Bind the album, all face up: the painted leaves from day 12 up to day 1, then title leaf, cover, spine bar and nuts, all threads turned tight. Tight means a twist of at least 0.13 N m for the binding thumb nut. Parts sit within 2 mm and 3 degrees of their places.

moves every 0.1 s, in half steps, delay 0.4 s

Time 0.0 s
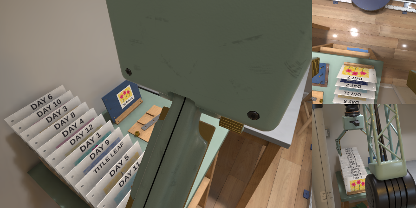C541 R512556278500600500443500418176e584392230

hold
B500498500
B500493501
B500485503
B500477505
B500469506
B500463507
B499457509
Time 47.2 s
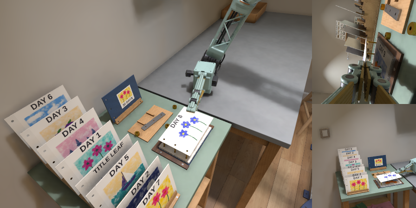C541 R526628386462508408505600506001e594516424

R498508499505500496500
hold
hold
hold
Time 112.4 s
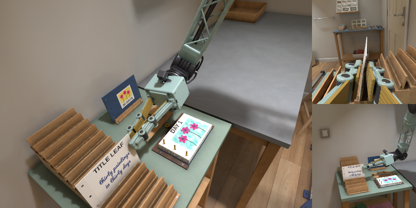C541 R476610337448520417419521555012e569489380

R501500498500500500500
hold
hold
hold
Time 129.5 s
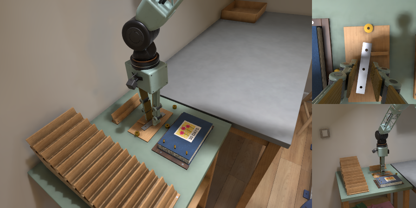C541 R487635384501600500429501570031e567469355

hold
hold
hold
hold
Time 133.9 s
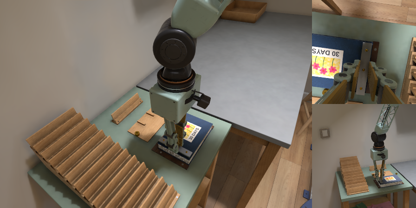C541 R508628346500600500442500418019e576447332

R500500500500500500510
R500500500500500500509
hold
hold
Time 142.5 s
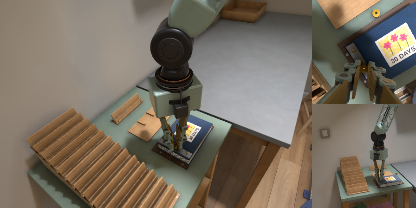C541 R507627346500600500598500518016e575447332

R500502500500580500500
R500502500500580500500
R500504500497582501500
R500504500500580500500
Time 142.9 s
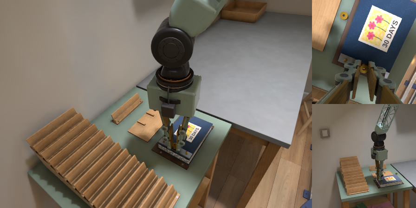C541 R507627346500600500591500458016e575447333

R500504500500580500500
R500504500498580499500
R500504500497580501500
R500504500500580500500
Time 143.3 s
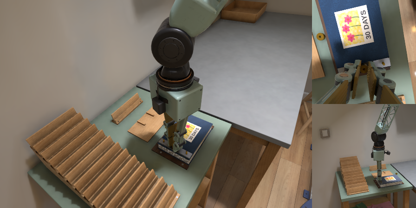C541 R507627346499600499550500413016e576447333

R500504500500580500500
R500504500500580500500
R500504500498580499500
R500504500498580499500
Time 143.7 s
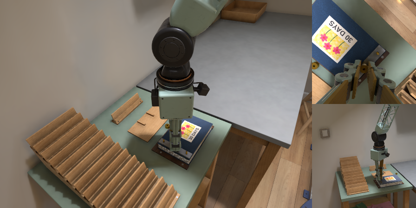C541 R507627346499600499491499400016e576447333

R500504500499582502500
R500504500500582500500
R500504500500580500500
R500504500498580499500
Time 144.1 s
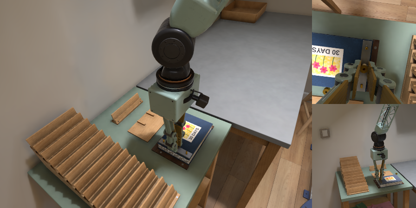C541 R507627346500600500436499424016e576447332

R500504500499580502500
R500504500499580502500
R500504500500580500500
R500504500500580500500
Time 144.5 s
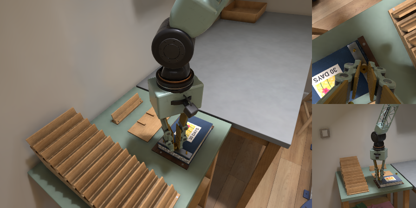C541 R507627346499600500403499475016e576447332

R500504500499580502500
R500504500499580502500
R500504500500582500500
R500504500500582500500
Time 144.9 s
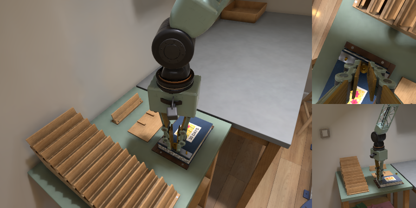C541 R507627346500600500407499535016e575447332

R500504500498580499500
R500504500497580501500
R500504500500570500500
R500504500500540500500
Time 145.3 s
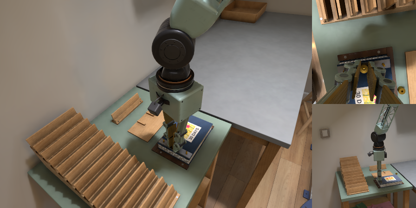C541 R507627346500600501445499583016e575447332

hold
hold
R500500500500500500500
hold
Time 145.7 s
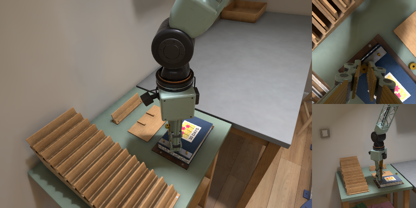C541 R507627346500600500496500600016e575447332

hold
hold
hold
R500502500500464500510
R500502500500430500509
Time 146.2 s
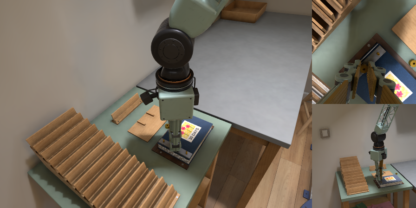C541 R507627346500600500498500600016e575447332

R500502500500418500500
R500500500500418500500
R500500500500420500500
R500500500500420500500
R500500500500420500500
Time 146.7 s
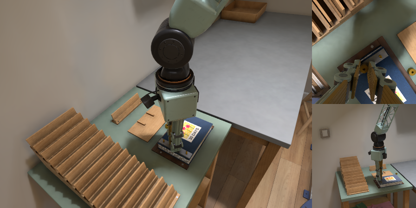C541 R507628346500600500472500596024e575448332

R500498500500420500500
R500498500500420500500
R500498500500420500500
R500500500500418500500
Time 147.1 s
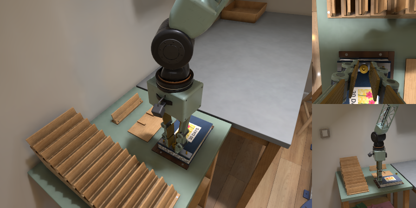C541 R507628346500600500422500562025e575448332

R500500500500418500500
R500500500500420500500
R500498500500420500500
R500500500500420500500
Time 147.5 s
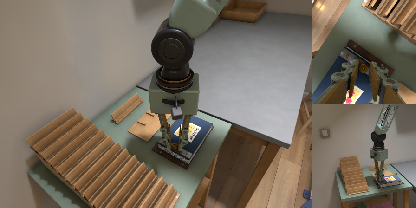C541 R507627346500600500400500506025e575447332

R500500500500420500500
R500500500502420501500
R500500500502420501500
R500500500500418500500
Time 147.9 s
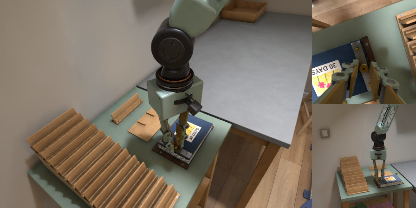C541 R507627346500600500416499446025e576447332

R500500500500418500500
R500500500500420500500
R500500500500420500500
R500502500500420500500
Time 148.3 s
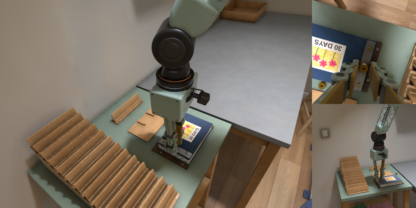C541 R507627346499600500461500408025e576447332

R500500500502420501500
R500500500502418501500
R500500500501420498500
R500500500501420498500
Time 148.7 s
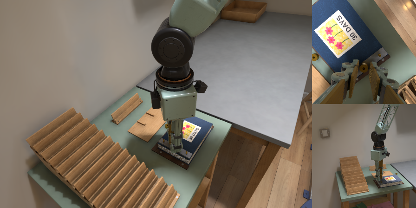C541 R507627346500600499523500403025e576447333

R500500500500420500500
R500500500500420500500
R500500500500420500500
R500500500500420500500
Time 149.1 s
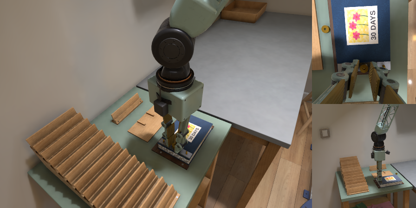C541 R507627346500600500575500433025e575447332

R500498500500418500500
R500500500500418500500
R500500500500420500500
R500500500500420500500
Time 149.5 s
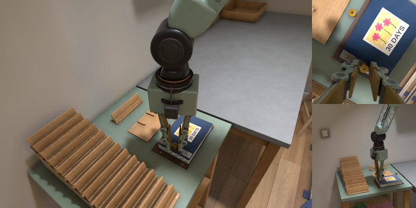C541 R507627346500600500599500489025e575447332

R500500500500420500500
R500500500499420502500
R500500500499440502475
R500500500500500500500
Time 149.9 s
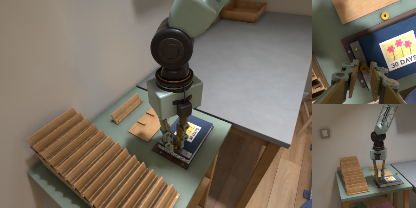C541 R507627346500600500583500555025e575447332

R500500500500556500500
R500500500500580500500
R500500500500582500500
R500500500500582500500
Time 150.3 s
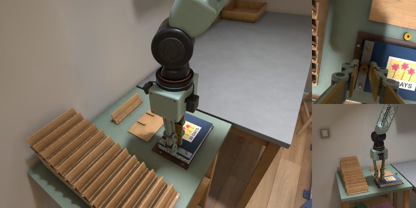C541 R507627346499600500549501587025e576447332

R500500500500582500500
R500500500500580500500
R500500500500580500500
R500500500500582500500
